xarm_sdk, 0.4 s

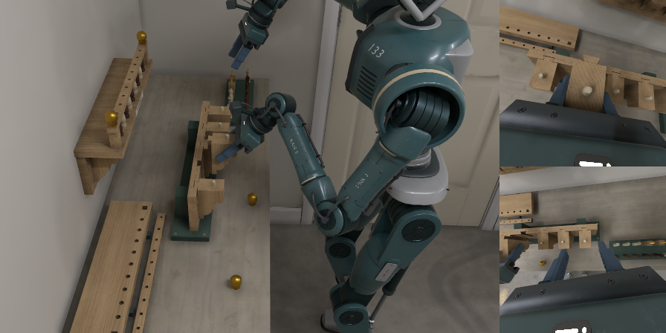R 449 -229 314, 48 8 -87, 17 -99 0, 56. L 470 32 187, 71 1 -71, 1 -100 0, 44. Base. Camera 376 1169 1094, 1 -77 -64, -100 -3 2
right.set_servo_cartesian([448.8, -228.6, 313.9, 179.9, -29.2, 9.9])
right.set_gripper_position(436)
left.set_servo_cartesian([469.8, 32.0, 186.7, 179.9, -45.1, 0.6])
left.set_gripper_position(343)
base.move(0.0, 0.0, 0.0)

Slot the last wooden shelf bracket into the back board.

right.set_servo_cartesian([448.8, -228.9, 313.7, 179.9, -29.2, 9.9])
left.set_servo_cartesian([474.9, 32.1, 179.7, 179.9, -45.1, 0.6])
left.set_gripper_position(266)
base.move(0.0, -0.1, 0.0)
